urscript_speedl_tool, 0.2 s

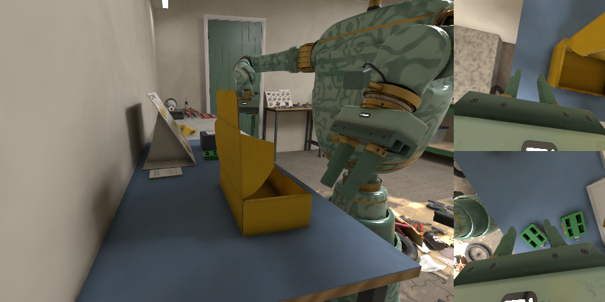R 63 161 846, -2 97 -22, -100 -2 2, 57. L 171 143 318, -45 89 -9, -21 0 98, 34. Base. Camera 278, 0 27 96, 100 1 0

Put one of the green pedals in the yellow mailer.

speedl(in_tool([-0.137, -0.017, -0.027, 0.22, -0.28, -1.19]), a=5) # right
rq_move(75) # right
speedl(in_tool([0.000, 0.000, 0.000, 0.00, 0.00, 0.00]), a=5) # left
rq_move(176) # left
set_base([0.000, 0.000, 0.00])
